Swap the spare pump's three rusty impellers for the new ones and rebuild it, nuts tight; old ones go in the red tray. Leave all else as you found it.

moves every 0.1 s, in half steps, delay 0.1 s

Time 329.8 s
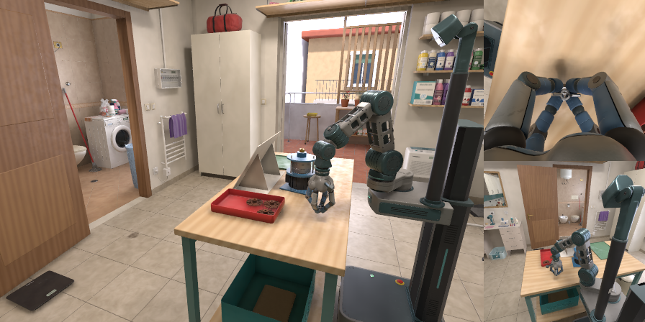C518 R582638516500600499424500565013t500484656i516500656m500515655r485500655e636528532

R509416570500522498500t500502499i493500497m500497499r506500497e560486528
R511416588500524498500t500503498i492500496m500495498r508500496
R514420597500524498500t500504498
R513426604502524498500i492500496
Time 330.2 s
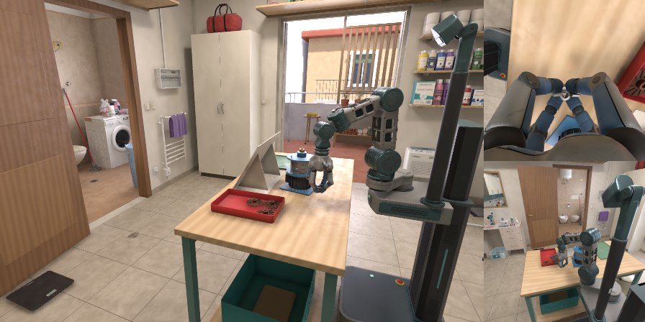C518 R584620531499600499435501576012t500484655i516500656m500515655r486500655e649525538

R514432608502524498500t500503499r508500496
R514434608502524498500
R513438612502526498500i492500496m500497498
R513442614502526500500
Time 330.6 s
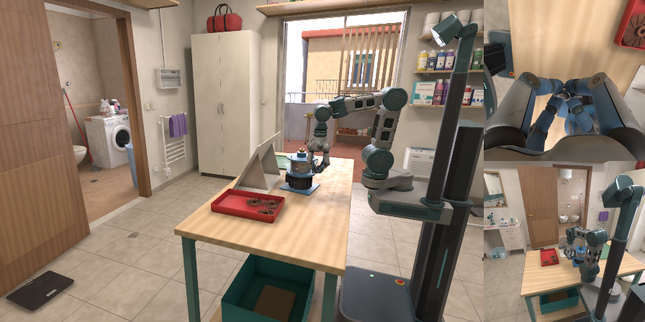C518 R588603557499600499452501587010t500485655i515500655m500514654r486500655e658526544

R513446614500526500500
R514452610500526498500
R512462600502526498500m500497499
R510478580502524498500
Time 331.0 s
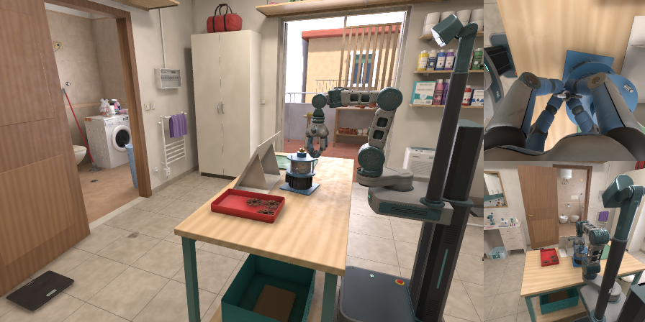C518 R590594577499600499467501594010t500485655i515500655m500514654r486500655e657526547

R508498554502520500500
R505510532500514500500
hold
hold
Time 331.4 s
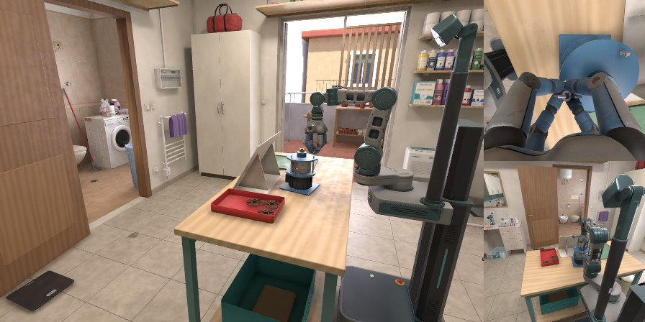C518 R592594587499600499479501598010t500485655i514500655m500514654r486500655e654526551

R500498498502500500500
hold
R500500500
hold
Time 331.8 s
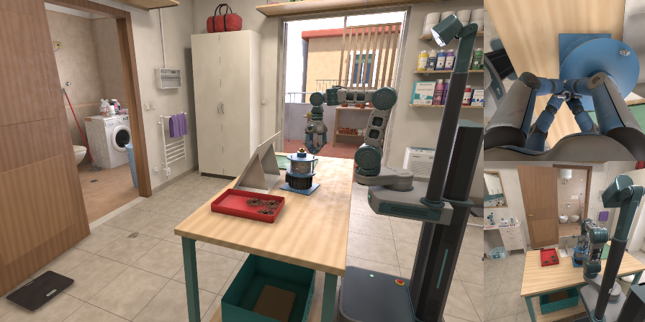C518 R592594587500600500479500598010t500485655i514500655m500514654r486500655e654526551

R500502500
R498506500
R498510502
R500512502m500498499
R500510500
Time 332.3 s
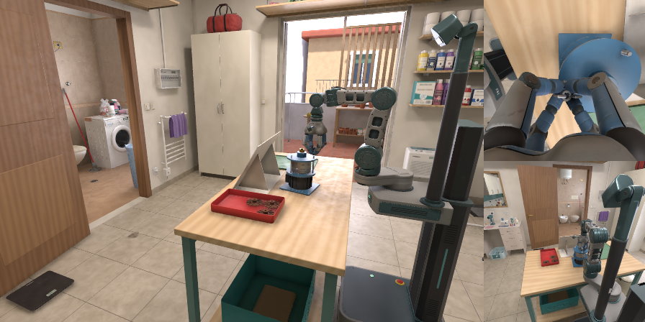C518 R591596588500600500479500598010t500485655i514500655m500514654r486500655e654526551

R500510500
R500510500
R500510500
R500510500
